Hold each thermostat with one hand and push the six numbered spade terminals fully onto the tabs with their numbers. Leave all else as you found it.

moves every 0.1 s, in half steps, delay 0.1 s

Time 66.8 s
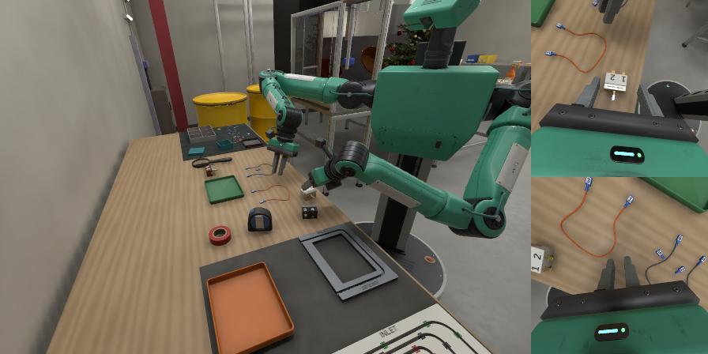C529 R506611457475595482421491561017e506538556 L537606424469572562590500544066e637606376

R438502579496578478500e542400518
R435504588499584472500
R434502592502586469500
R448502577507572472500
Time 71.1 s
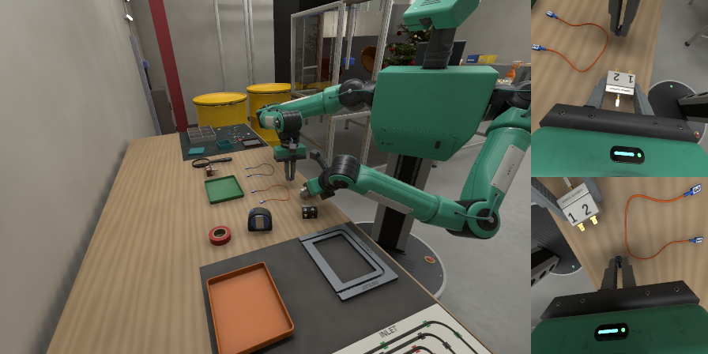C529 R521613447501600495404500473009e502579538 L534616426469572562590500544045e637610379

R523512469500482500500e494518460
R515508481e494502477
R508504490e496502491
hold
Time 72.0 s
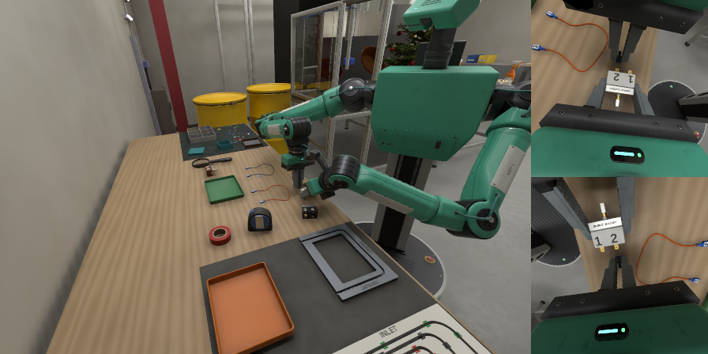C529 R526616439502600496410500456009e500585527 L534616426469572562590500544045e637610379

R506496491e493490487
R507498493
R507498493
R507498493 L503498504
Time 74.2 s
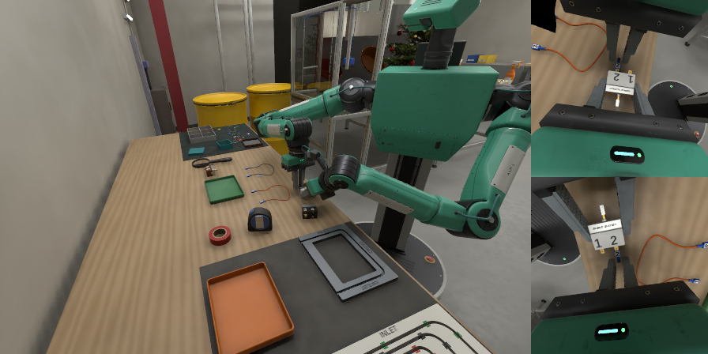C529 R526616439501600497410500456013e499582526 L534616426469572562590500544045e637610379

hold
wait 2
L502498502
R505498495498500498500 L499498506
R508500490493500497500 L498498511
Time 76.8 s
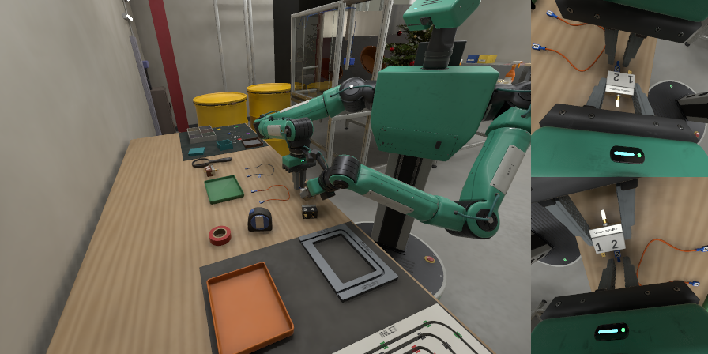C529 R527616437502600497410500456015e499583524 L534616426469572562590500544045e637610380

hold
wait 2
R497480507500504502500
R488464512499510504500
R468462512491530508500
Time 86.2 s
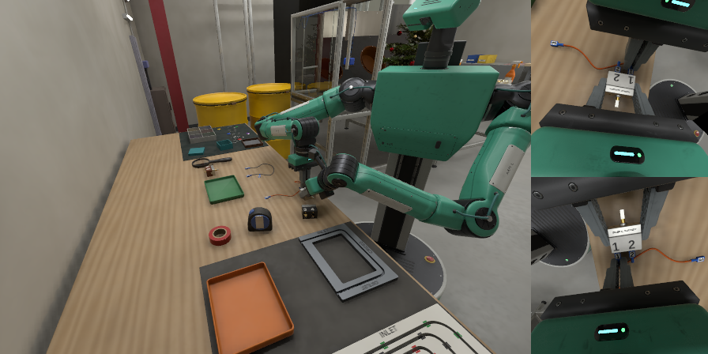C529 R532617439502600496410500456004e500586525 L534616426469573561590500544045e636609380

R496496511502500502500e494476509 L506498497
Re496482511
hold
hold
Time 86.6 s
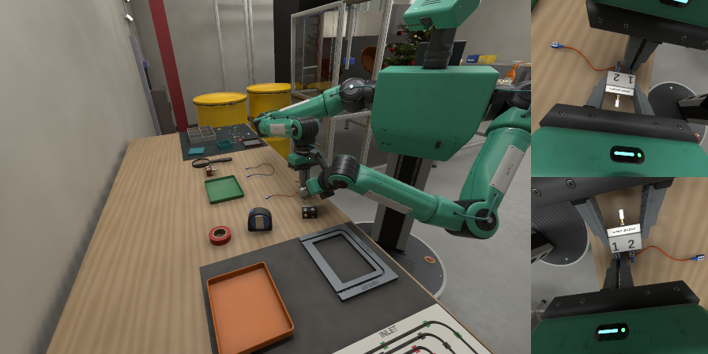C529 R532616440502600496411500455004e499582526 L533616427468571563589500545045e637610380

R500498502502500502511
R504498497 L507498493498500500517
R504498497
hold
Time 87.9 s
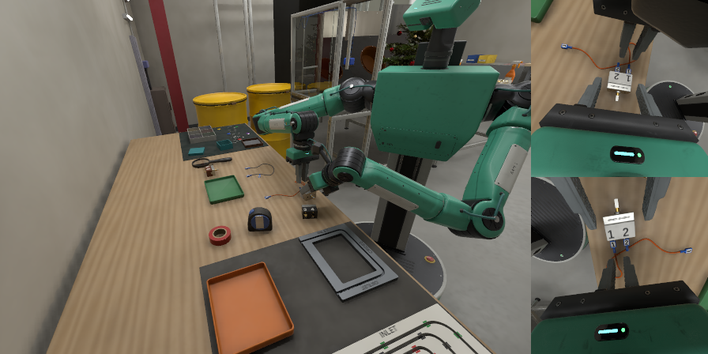C529 R528611442495600496413494451015e498577529 L535607423467572562589501547062e637607377

R388484542493458550540 L465446500500462500504e480482504
R384488540498454551540 L466492504500464500500
R385488540503456546537 L476522503500472502500
R385488540509456539500 L490524500
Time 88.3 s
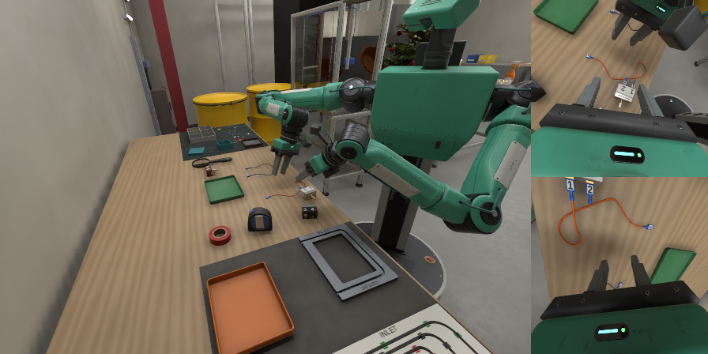C529 R505607451466593486437467430051e502558548 L529596422455572553576500565066e633603377

R388488542514458532500
R390488543517458523500 L502500500500500500500
R392490545521458514500
R395492546525460503500
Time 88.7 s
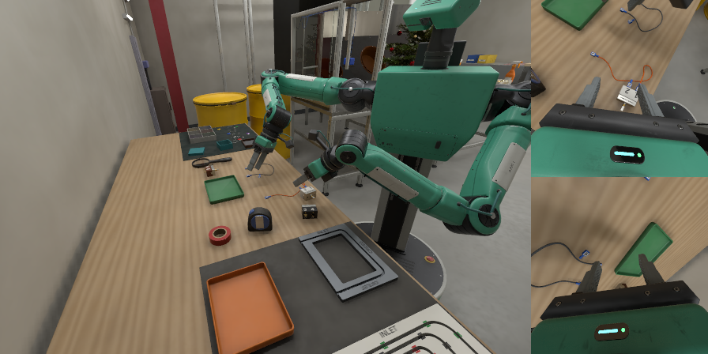C529 R481605459451585481471464412066e509536560 L528600422451572550572500570066e634605378

R396494544528460495500
R397494546530458486500e495508495
R399494548530456478500
R401494547529454472500 L502498502
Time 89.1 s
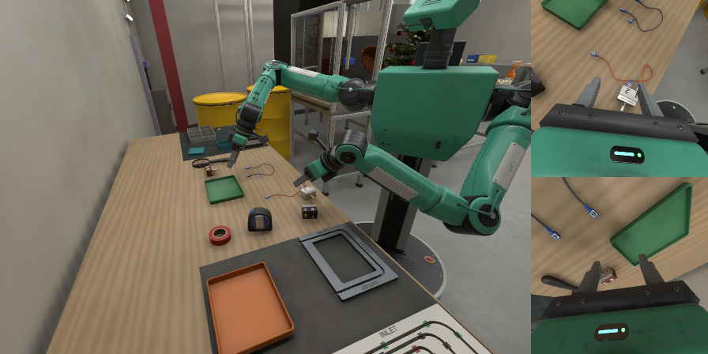C529 R459605469460590485498483401066e512530562 L528600422451572550572500570066e634605378

R409496546529454468500
R428496538523462471500
R451496530516472477500
R477496517510486488500
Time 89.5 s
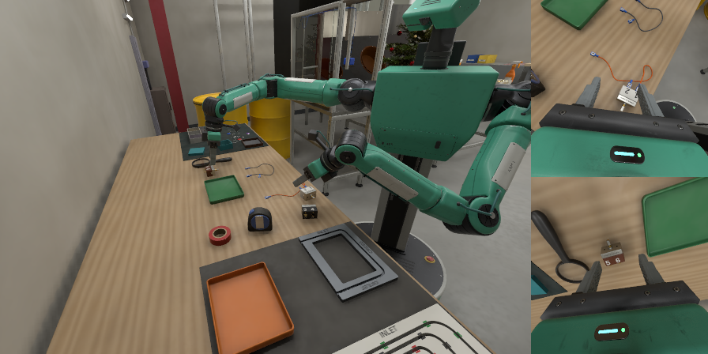C529 R440604478485599494527498404066e505546555 L527600422451572550572500570066e634605378

hold
hold
hold
R502498502500500500500
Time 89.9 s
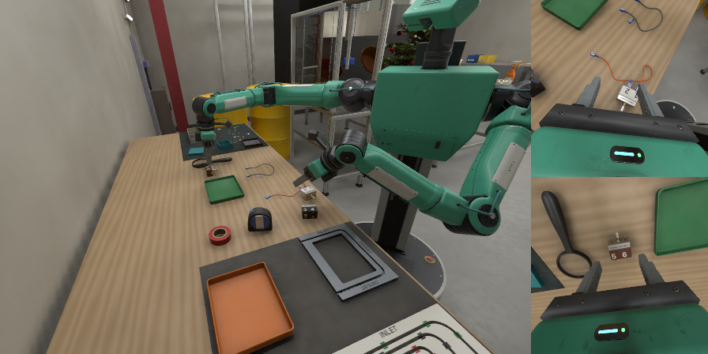C529 R436604480491600497533500405066e503552552 L528600422451572550572500570066e634605378

hold
R504512499500500500492
R506536499
R506552499500502500500
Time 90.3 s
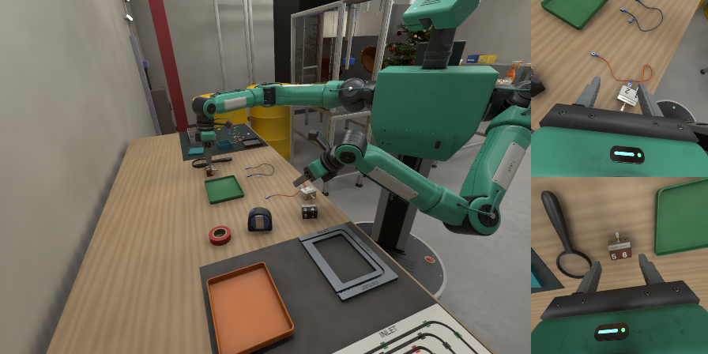C529 R436605480492600497533500405063e503552551 L528600422451572550572500570066e634605378

R506550501
R504540501
R504530501
R502520500
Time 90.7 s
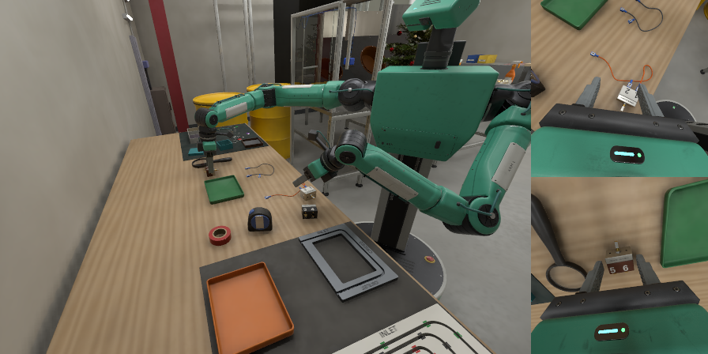C529 R437615480492600498532500405058e503553551 L527600422451572550572500570066e634605378

hold
hold
hold
R504496501500500502473
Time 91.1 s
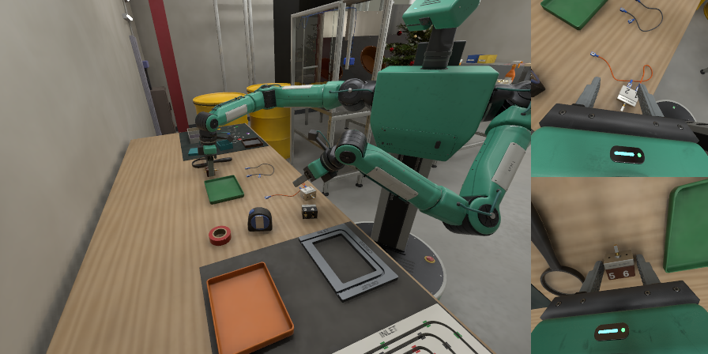C529 R437618480492600498532500405058e503554551 L528600422451572550572500570066e634605378

hold
R502498502500500500500
hold
hold
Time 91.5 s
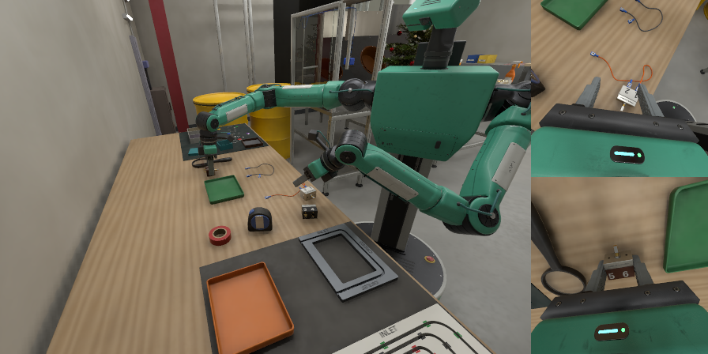C529 R437618480491600498532501405045e503554551 L528600422451572550572500570066e634605378

hold
R514476497500504500500
R527454491500510500500
R555438479500522500500
R582438470500534500500
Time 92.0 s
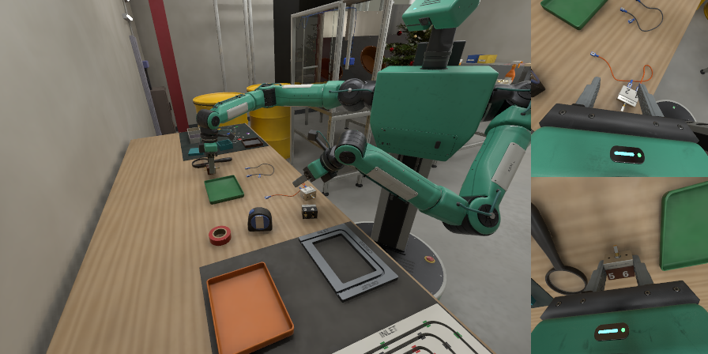C529 R439614479491600498529501404045e503552552 L527600422451572550572500570066e634605378

R601444462500542500500
R610456459498546498500
R616474456498548498500
R618490455500550498500
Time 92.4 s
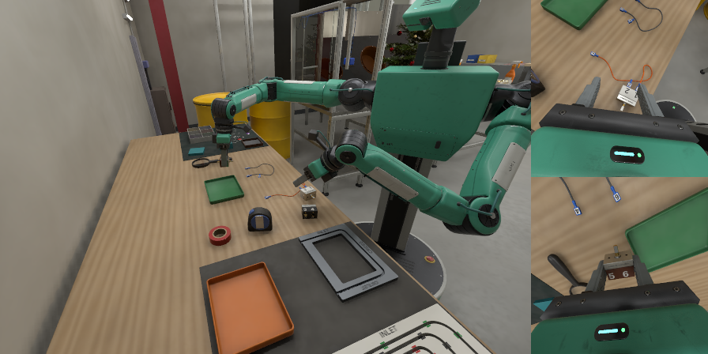C529 R458603471490600500501500400045e505546555 L528600422451572550572500570066e634605378

R619498453499550496500
R619502453499550496500
R620510455500550498500
R618520455500550498500
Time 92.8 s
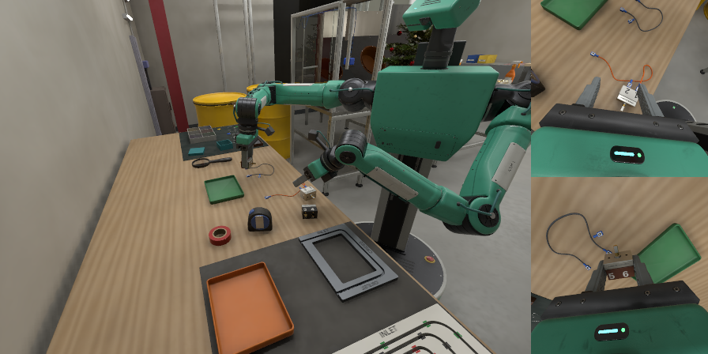C529 R482603462491600503466500406045e503552552 L528600422451572550572500570066e634605378

R612536456500546498500
R602548460500542498500
R580552469500534500500
R553548480500524500500
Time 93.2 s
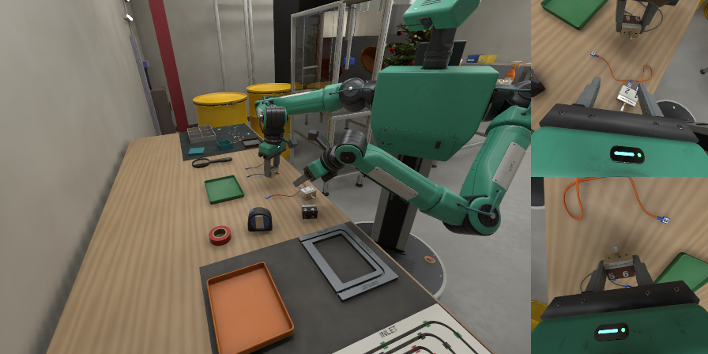C529 R505610453493600506436500423045e500569541 L528600422451572550572500570066e634605378

R529536490
R514524497
R504510501
hold
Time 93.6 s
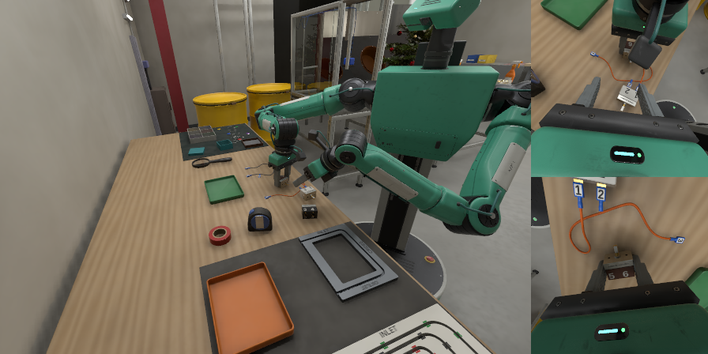C529 R512618450493600507428500430045e500576537 L528600422451572550572500570066e634605378

R502504500
hold
R502504500498500498518
R502502500
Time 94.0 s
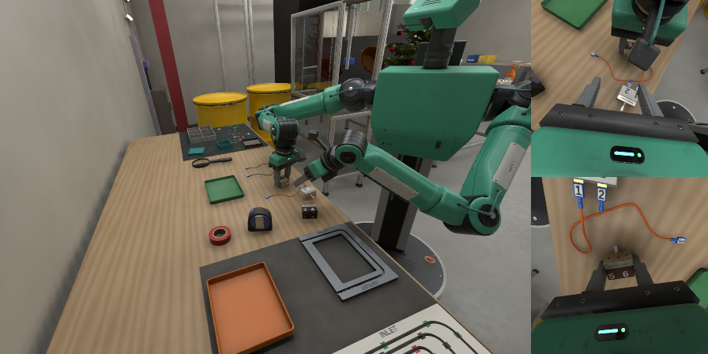C529 R512618450493599507428500430045e500577536 L528600422451572550572500570066e634605378

R500498500
hold
hold
hold
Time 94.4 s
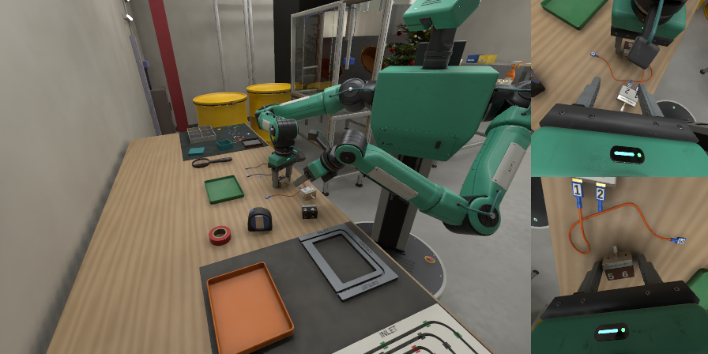C529 R512618450494600506428500430063e501576537 L528600422451572550572500570066e634605378

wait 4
Re507524493
Re513546491
Re517554491
R502498502e520558486
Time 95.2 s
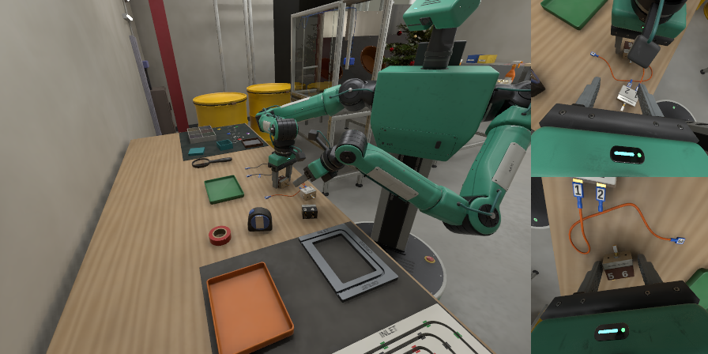C529 R512618450494600506429500430063e502580536 L528600422451572550572500570066e634605378

Re514540489
hold
hold
R500476502500504502500e490480500 L489504527
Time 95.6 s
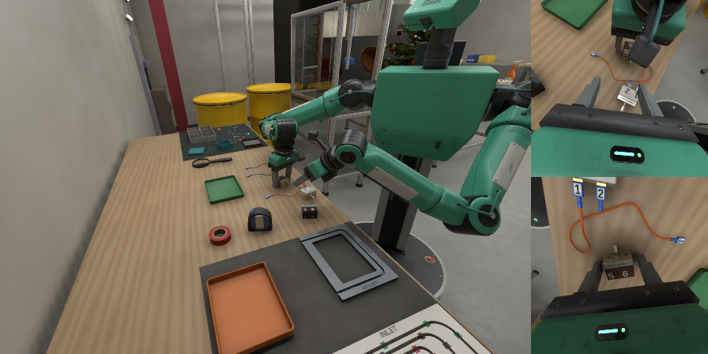C529 R512618450494600506429500430063e504588535 L528600422451572550572500570066e634605378

R494458509498510500500e483450509 L472510554
R473458528494528499500e485406548 L457516584
R452472546491548496500e497376582 L452520593e454478537
R439486554489558494500 L462516577e464474523
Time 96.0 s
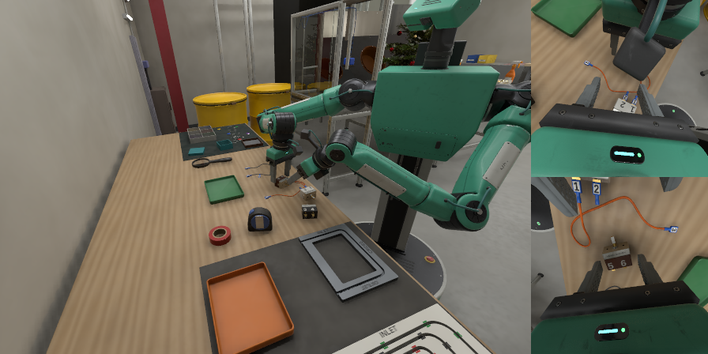C529 R509613452494600505422499437063e502578539 L522602432451572550572500570066e629605383

R439498552489560494500 L475510550e474480515
R442502548489556496460e524316552 L486506531e481486510
R445500545489552496460 L493502518e489488504
R453500540491544496462
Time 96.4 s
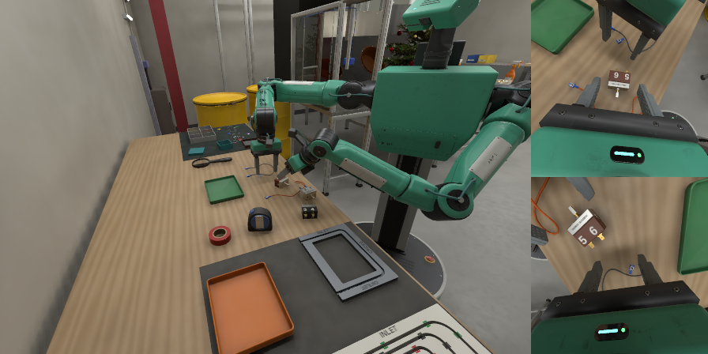C529 R496612463499600499403499474055e505543555 L515605445451572550572500570066e623600387

R474500523495526497500
hold
L502498500
hold
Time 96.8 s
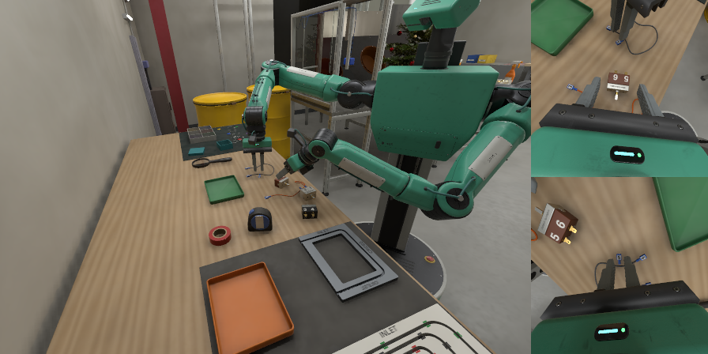C529 R489612468500600495400500496017e509528558 L514606445451572550572500570066e622600387

R502498502
R502498502
L502496502
hold
L502498502
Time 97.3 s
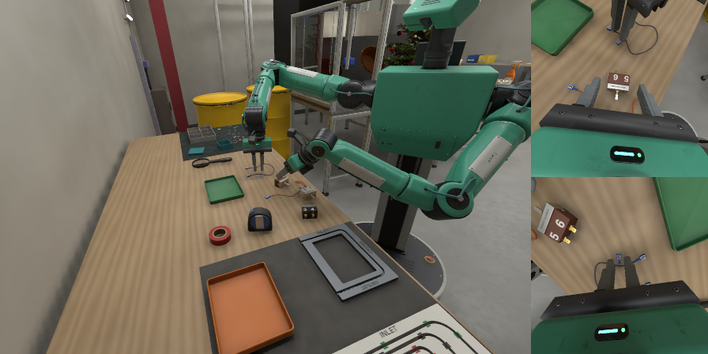C529 R489612469500600495400500495017e509528558 L514605445451572550572500570066e622600387

R502502502500502500500 L500502502500498500492
R503520507500512500500 L494516511
R504536511500520500500 L487530519500498500500
R504536509500516500500 L489536516
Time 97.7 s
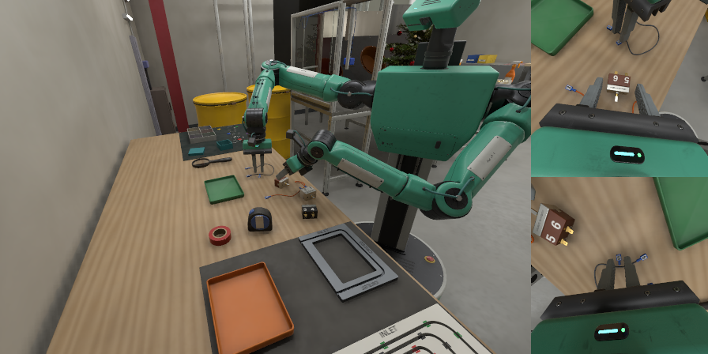C529 R490615469500600495400500501017e509528558 L513608447451572549571500570058e622600388

R503528504500508500500 L495534507
L502530500
L502522500
L502512500
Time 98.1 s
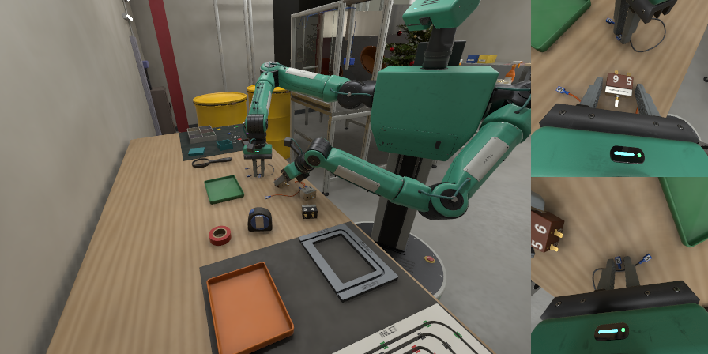C529 R490620470500600496400500506017e508530557 L512615448451572549571500571058e622602390

hold
R502500502
R502500502498500500483 L502496502500498500473
hold
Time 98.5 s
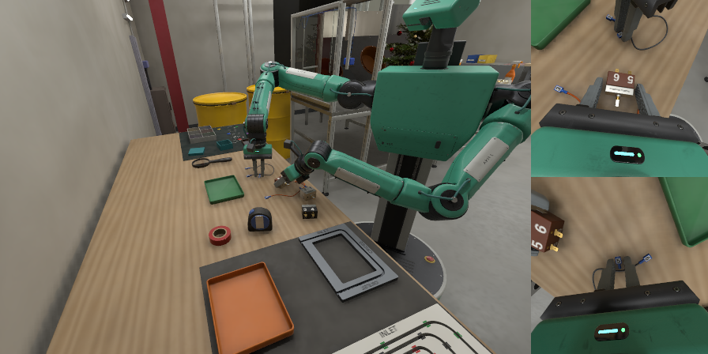C529 R490620470500600495400500506017e508530557 L512616448451572549571500571056e623603391

L502498502
hold
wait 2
R506482499500494502500
R509462496500484502500
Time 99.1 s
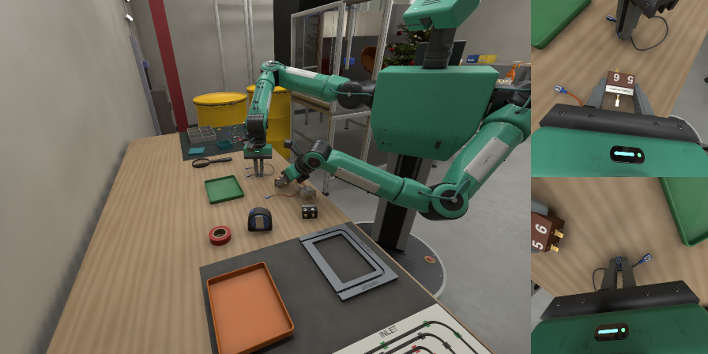C529 R490620470500600495400500506009e508529557 L512616448450572549570500571045e623603391

R525458491500458502500
R540468486502432500500 L504498499
R550484484502414500500
R554494482500408500500
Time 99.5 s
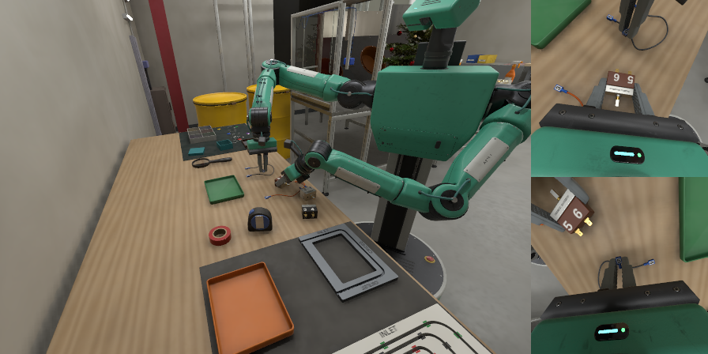C529 R495613468501600496405500470009e509528558 L512616448450572549570500571045e623603391

R551504478500426502500
R544508475500452502500
R533510480500476500500
R521510484
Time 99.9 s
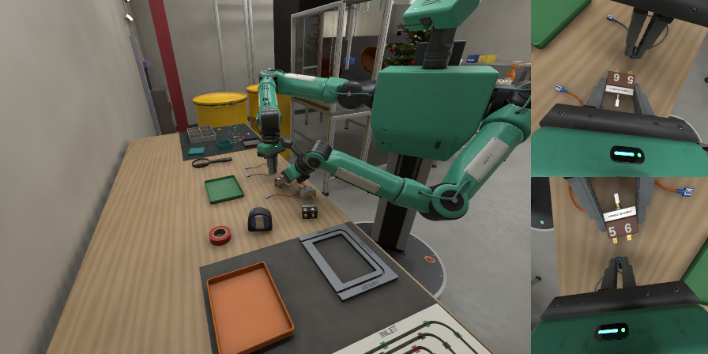C529 R505614463503600497429500430009e506538556 L512616448450572549570500571045e623603390

hold
R506500497
hold
hold
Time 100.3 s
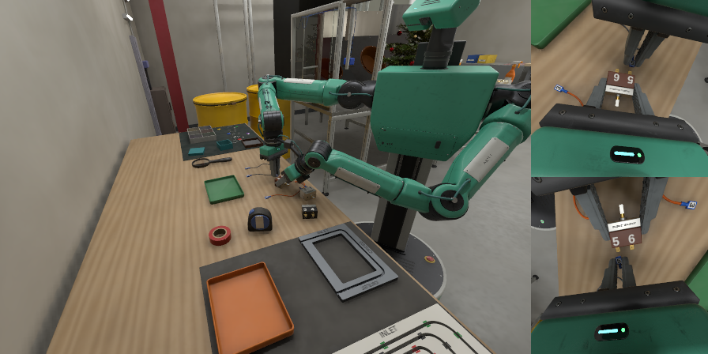C529 R506615462503600497430500429009e505544555 L512616448450572549570500571045e623603390

R504500497
R507502493
R509500492
R509498492
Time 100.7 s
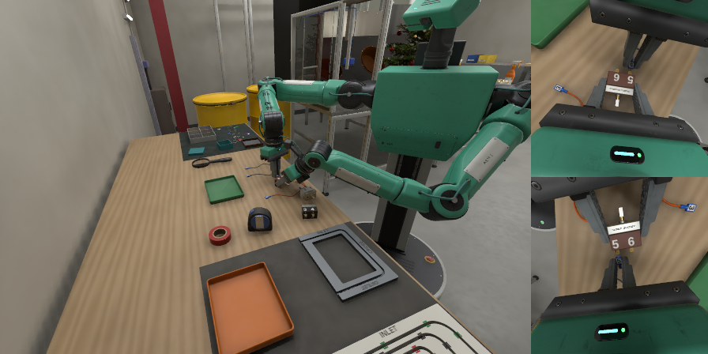C529 R507616460503600497429500429009e505547554 L512616448450572549570500571045e623603390

R509498494 L500498502
R509500494497500496500 L499498504
R509500494 L495498507
R511500494497500496500 L496498509500500502500e491488498
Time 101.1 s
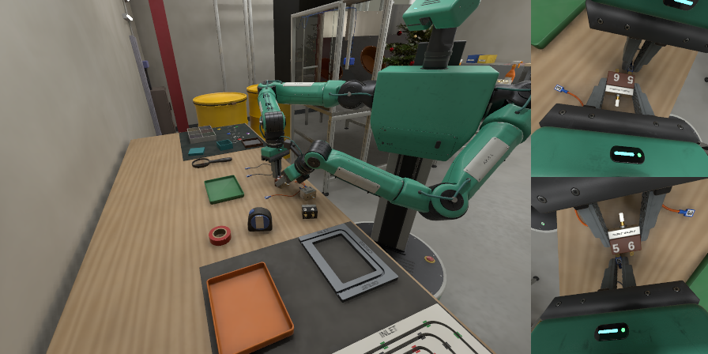C529 R508616459504600496429500429009e504550554 L512616448451572549570500571045e623603391

R508498499500500500500 L499498506e496486489
R504498501500500502510 L502498502e499488486
R502498502500500502504 L504498501
hold
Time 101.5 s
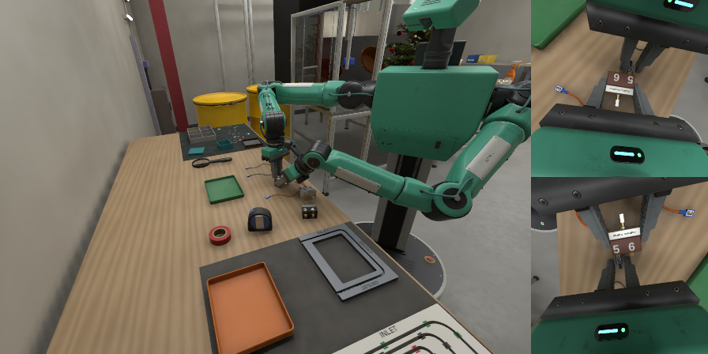C529 R508616459502600497429500429020e504551553 L512616448450572549570500571045e623601388

hold
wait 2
R502498502
hold
hold
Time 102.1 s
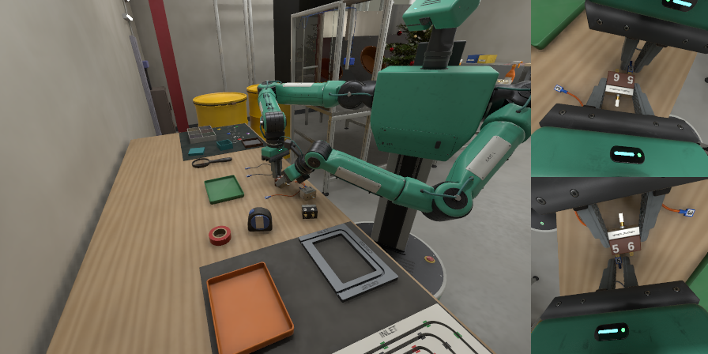C529 R508616460503600497429500429013e504550553 L512616448450572549570500571045e623601388

hold
R496500509502500500500
R488504514504500501500
R490502512
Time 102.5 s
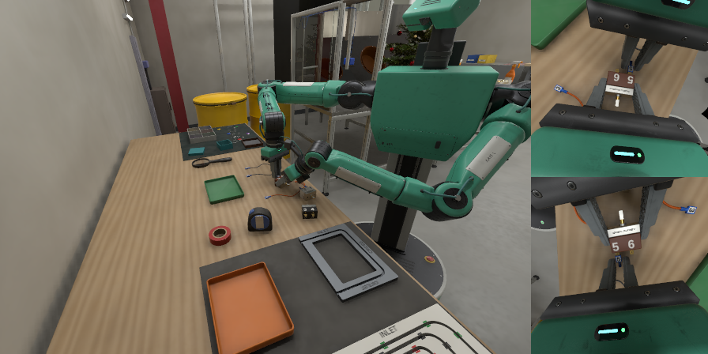C529 R507616461503600498429500429013e504549554 L512616448450572549570500571045e623601388

hold
hold
hold
R502498500500500500487
hold
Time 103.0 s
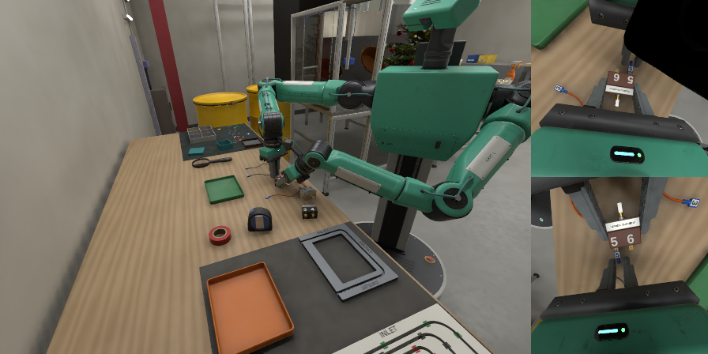C529 R506617462502600499429501429013e504548554 L512616448450572549570500571045e623601388

hold
hold
R506498499498500498500 L500498502
R509498494495500497500 L495498507
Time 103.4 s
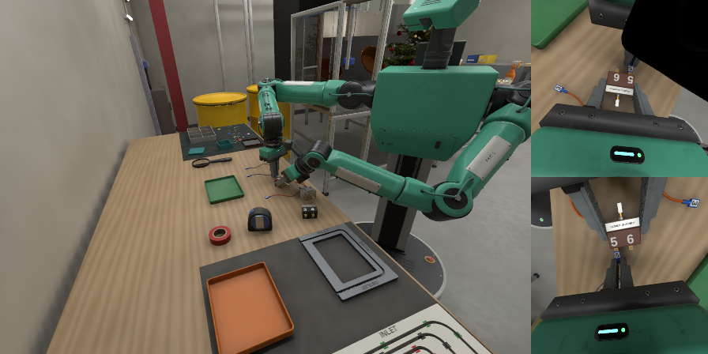C529 R506617462502600499429501429004e504548554 L512616448450572549570500571045e623601388

R513498491495500495500 L492498510
R518500486493500493500 L490498514
R521500484 L487498519
R522500486 L486498521
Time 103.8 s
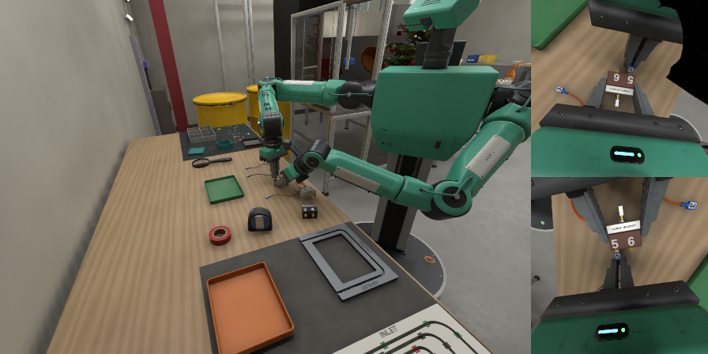C529 R506617461504600497429500430004e505547554 L511616448451573549571500571045e622600388

R518498488
hold
R515498491497498496500 L496498513
R507496497502498500500 L505498503
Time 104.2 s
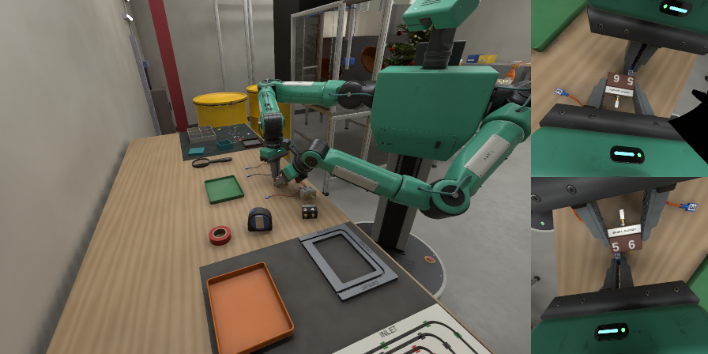C529 R507617460503600497429500430004e504549554 L511616448452573548571500570045e621599389

R503496504502498502500 L510498498
R497498507
R494498509
R493498507503500504500
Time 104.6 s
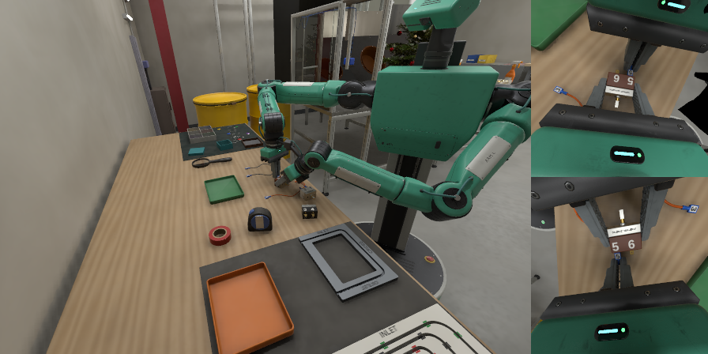C529 R507617461504600498429501429004e504549554 L511616449449571549570501572045e623601388

hold
R497498505
hold
R499498504500500502511
R502498500
